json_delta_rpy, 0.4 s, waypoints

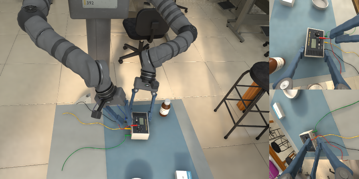R 711 28 78, 17 42 -89, -36 -82 -45, 20. L 666 104 36, 53 -24 -81, -25 -96 11, 71. Camera 1155 -110 743, -65 23 -72, 22 97 11

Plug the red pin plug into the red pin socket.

{"right": {"position": {"x": -0.3, "y": 0.7, "z": -4.6}, "rotation": {"roll": -6.5, "pitch": 11.3, "yaw": -36.3}}, "left": {"position": {"x": 0.8, "y": 0.3, "z": -0.2}, "rotation": {"roll": -0.1, "pitch": -0.1, "yaw": 0.1}, "grip": 0.49}}
